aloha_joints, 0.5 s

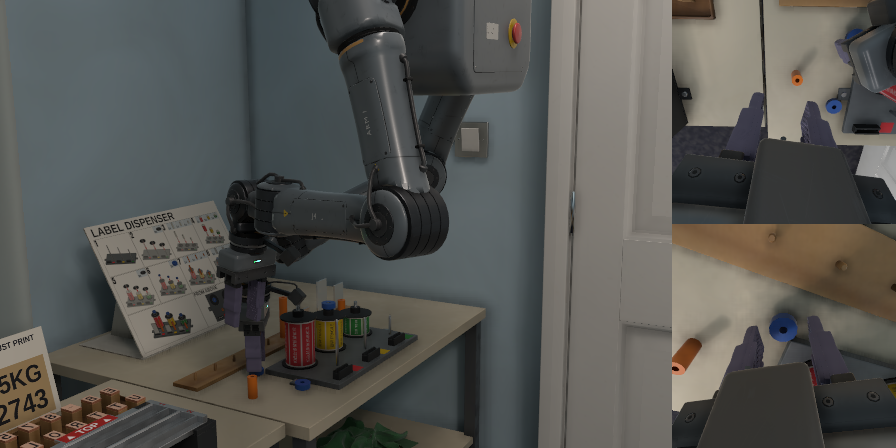R joints 14 -8 -46 57 -14 -72 29, 368 70 811, 0 0 -100, 50 -87 0, 47. L joints -24 10 -15 119 -2 -86 11, 305 183 939, 14 0 -99, -17 -99 -3, 40. Torso joints 632. Base. Camera -547 1247 1347, 52 -84 -18, -85 -52 -2
[-0.416, 0.174, -0.265, 2.079, -0.042, -1.501, 0.185, 0.43, 0.244, -0.145, -0.795, 0.995, -0.237, -1.262, 0.506, 0.50, 0.632, 0.000, 0.000, 0.000]

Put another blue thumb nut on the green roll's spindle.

[-0.415, 0.173, -0.264, 2.078, -0.042, -1.502, 0.184, 0.43, 0.261, -0.141, -0.806, 0.979, -0.286, -1.249, 0.560, 0.50, 0.632, 0.000, 0.000, 0.000]
